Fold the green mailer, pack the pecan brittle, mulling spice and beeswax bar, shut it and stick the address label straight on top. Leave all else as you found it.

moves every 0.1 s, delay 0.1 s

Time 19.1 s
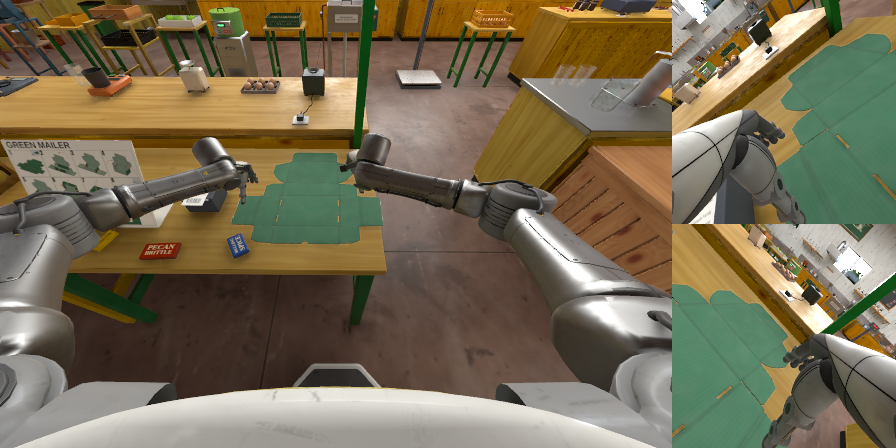C552 R520640408503600503484498599104t509490633i525612635m506613635r489613631e591585322 L419645404500600492498492400104t509510633i525388635m506387635r489387631e377576305 E500552

R518515487491514502500e501502499
R510508492495508501500
R505502496
hold
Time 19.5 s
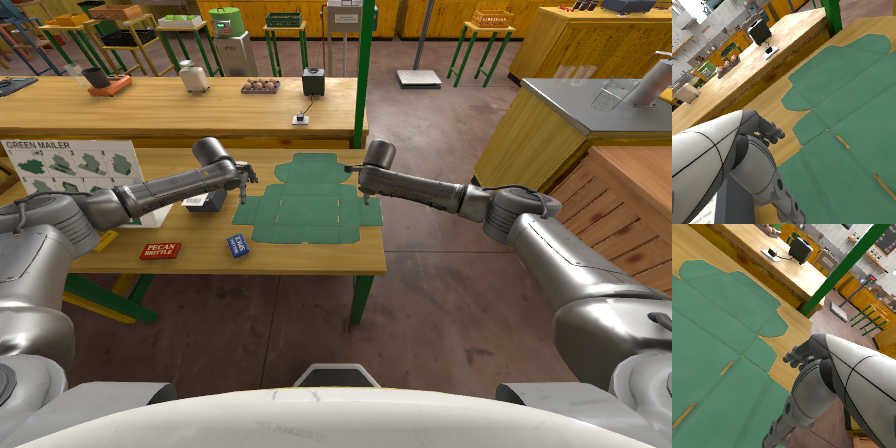C552 R526645403499600491502509600104t509490633i525612635m506613635r489613631e592586321 L419645404500600492498492400104t509510633i525388635m506387635r489387631e377576305 E500552

hold
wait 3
R501498498
hold
R501498498
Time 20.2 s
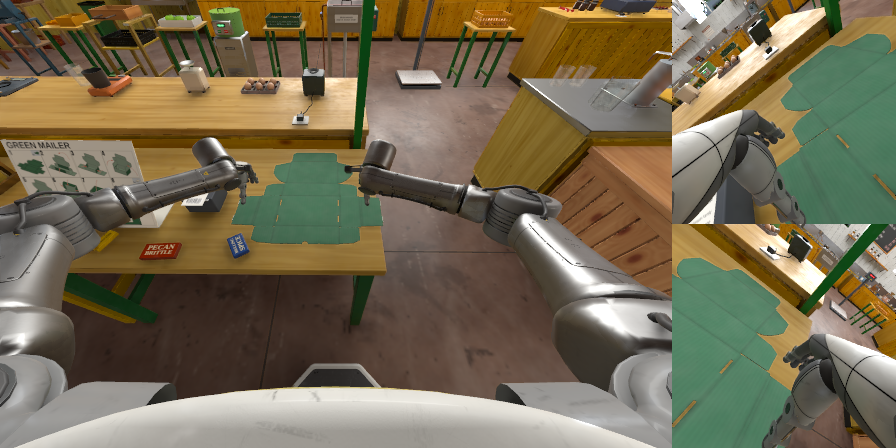C552 R526645403500600491501509600104t509490633i525612635m506613635r489613631e592586321 L419645404500600492498492400104t509510633i525388635m506387635r489387631e377576305 E500552

hold
hold
R502513499 L501512499
R502526499 L502526500
R502534499 L502534500499500500500
